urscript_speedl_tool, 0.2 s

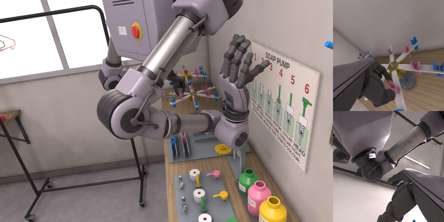R 185 154 569, 65 -75 14, -67 -65 -35, 96, tips 15 -12 123, 26 105 124, 5 106 125, -16 106 122, -40 102 103. L 7 545 1343, 0 100 1, -69 0 -73, 10, tips 15 -29 124, 22 -63 125, 5 -45 63, -12 -43 56, -28 -40 50. Base. Camera 747, -6 44 90, 99 14 0

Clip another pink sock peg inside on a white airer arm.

speedl(in_tool([0.000, 0.000, 0.000, 0.00, 0.00, 0.00]), a=5) # right
rq_move(0) # right
set_thumb([0.000, 0.000, 0.000]) # right
set_index([0.000, 0.000, 0.000]) # right
set_middle([0.000, 0.000, 0.000]) # right
set_ring([0.000, 0.000, 0.000]) # right
set_little([0.000, 0.000, 0.000]) # right
speedl(in_tool([0.002, 0.001, 0.027, 0.00, 0.00, 0.00]), a=5) # left
rq_move(255) # left
set_thumb([0.000, 0.000, 0.000]) # left
set_index([0.000, 0.000, 0.000]) # left
set_middle([0.000, 0.000, 0.000]) # left
set_ring([0.000, 0.000, 0.000]) # left
set_little([0.000, 0.000, 0.000]) # left
set_base([0.000, 0.000, 0.00])
